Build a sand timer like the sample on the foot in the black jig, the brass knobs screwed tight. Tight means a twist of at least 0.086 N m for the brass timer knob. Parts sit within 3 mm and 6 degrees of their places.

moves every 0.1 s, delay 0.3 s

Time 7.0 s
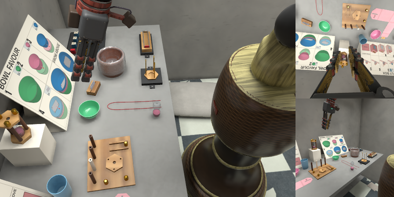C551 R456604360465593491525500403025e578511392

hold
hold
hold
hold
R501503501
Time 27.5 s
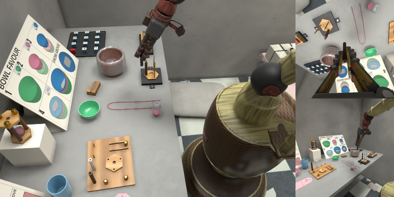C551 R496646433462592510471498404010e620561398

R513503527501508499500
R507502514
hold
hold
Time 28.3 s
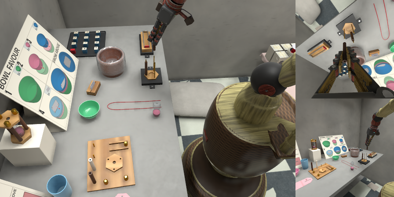C551 R506647453466592518454500411010e621561396

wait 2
R501512499501500501500
R502522498
R502523499501500501500
R501517500
R501516500
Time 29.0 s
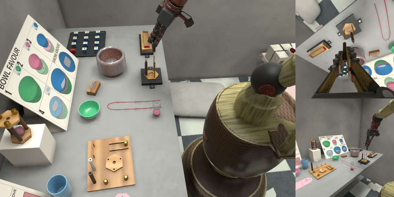C551 R507652452465592518454500411010e621562396

R501520500
R501530501
R501538501
R501537500
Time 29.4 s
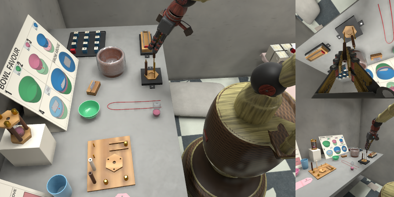C551 R507660452465592519454501411010e619563397

R502531500
R502523500
R501517500
R501509500
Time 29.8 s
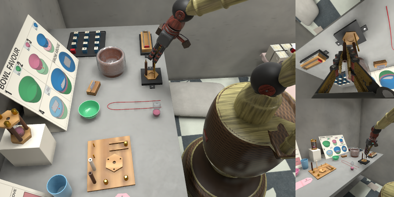C551 R507675453465592519454501411010e614565399

hold
hold
R501502500500500500510
hold
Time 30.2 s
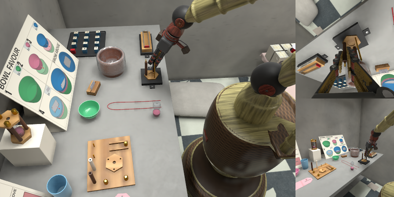C551 R507679453464591519454501411010e612566400

hold
hold
hold
hold
hold
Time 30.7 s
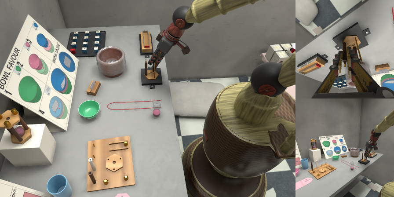C551 R507679452464591519454501411017e612566400

R501492500
R501479500500500500504
R500466498
R498458494500499499500
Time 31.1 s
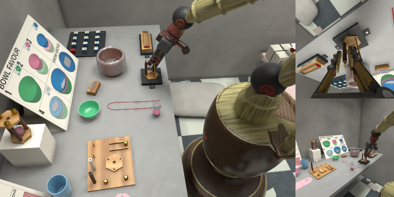C551 R507678452464591519454501411020e613565400

R493466480499495499500
R487484463499490498500
R483498452499487497500
R482502449499486498500
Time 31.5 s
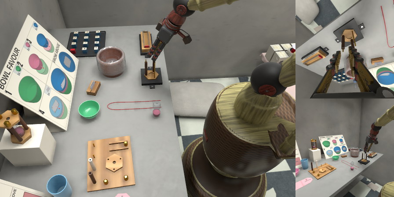C551 R505662448464592518457501410024e618563397

R482502449498486498500
R483501449498487498500
R483501449498487499500
R483501448498487500500
